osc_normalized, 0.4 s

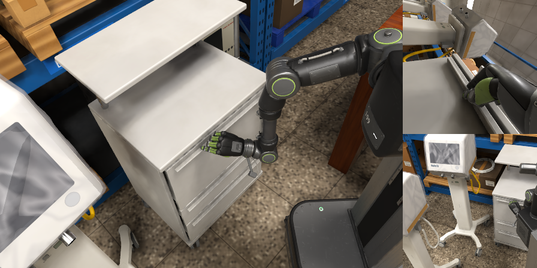R 547 -152 761, 89 -38 -27, 42 43 80, 0, tips 18 40 113, 19 62 112, 6 50 63, -12 46 58, -25 44 52. Camera 466 488 1638, 9 -62 -78, -99 -1 -10

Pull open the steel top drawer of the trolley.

[-0.052, 0.053, -0.002, 0.000, 0.000, 0.000, 1.00, 0.000, 0.000, 0.000, 0.000, 0.000, 0.000, 0.000, 0.000, -0.006, 0.000, 0.000, -0.007, -0.001, 0.007, -0.007]
